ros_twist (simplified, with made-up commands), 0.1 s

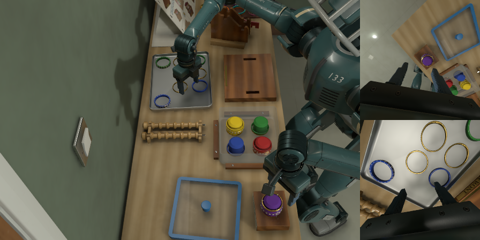R 464 -325 60, 0 1 -100, -91 -41 -1, 72. L 450 309 247, -1 0 -100, 25 -97 0, 60. Base. Camera 816 716 1209, -17 -60 -78, -92 37 -8

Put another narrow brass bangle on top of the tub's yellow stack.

right_twist: {linear: {x: 0.057, y: -0.156, z: -0.039}, angular: {x: 0.00, y: 0.00, z: 0.00}}
right_gripper: {position: 0.072}
left_twist: {linear: {x: 0.000, y: 0.000, z: 0.000}, angular: {x: 0.00, y: 0.00, z: 0.00}}
left_gripper: {position: 0.060}
cmd_vel: {linear: {x: 0.000, y: 0.000}, angular: {z: 0.00}}
